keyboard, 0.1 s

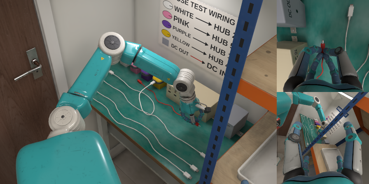R 206 632 315, -17 15 97, 98 9 16, 126, tips 0 -73 123, 72 0 123, 0 72 123, -72 0 123. L 219 947 847, 26 96 -4, -2 -3 -100, 5, tips 0 11 121, 13 0 122, 0 -7 122, -7 0 121. Base. Camera 1011, 0 68 73, 100 0 0

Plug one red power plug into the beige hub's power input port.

L> a2 r5 s1 i1 q4 l1 x5
